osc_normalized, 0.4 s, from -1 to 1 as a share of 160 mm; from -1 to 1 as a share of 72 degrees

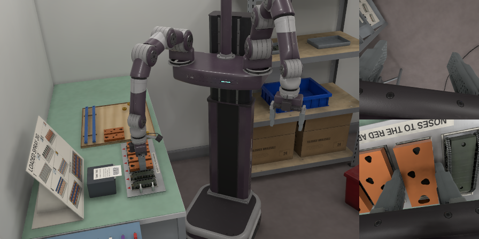R 477 -210 32, -1 0 -100, 81 59 -1, 47. L 375 384 292, 0 0 -100, 0 100 0, 94. Base. Camera 1686 585 1031, -79 -39 -48, -42 91 -5

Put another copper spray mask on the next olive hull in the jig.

[0.000, 0.000, 0.000, 0.002, 0.000, 0.000, -0.31, 0.000, 0.000, 0.000, 0.000, 0.000, 0.000, -1.00, 0.000, 0.000, 0.000]
